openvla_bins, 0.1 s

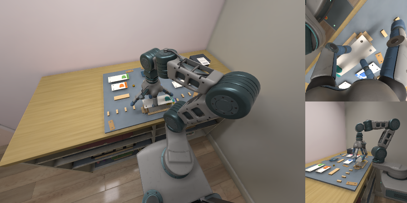R -3 -6 624, 0 60 80, -29 -77 58, 43, tips 0 -31 157, 117 0 144, 0 30 158, -120 0 142. Base. Head -17 53. Camera 1544, 0 -60 -80

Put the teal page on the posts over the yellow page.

128 129 129 128 128 128 44 128 128 128 128 128 128 128 128 128 128 128 128 128 128 128 128 128
